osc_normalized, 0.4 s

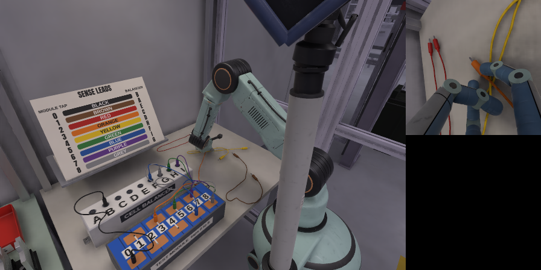R 534 -133 36, 44 -62 -65, -37 53 -76, 29, tips 0 29 102, 16 10 146, -17 10 147. Base. Camera -166 573 742, 61 -58 -54, -68 -73 3

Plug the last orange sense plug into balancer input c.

[0.031, -0.041, -0.108, 0.017, -0.003, 0.007, 0.60, 0.000, 0.000, 0.000, 0.000, 0.000, 0.000, 0.000, 0.000, 0.000, 0.000, 0.000, 0.000]
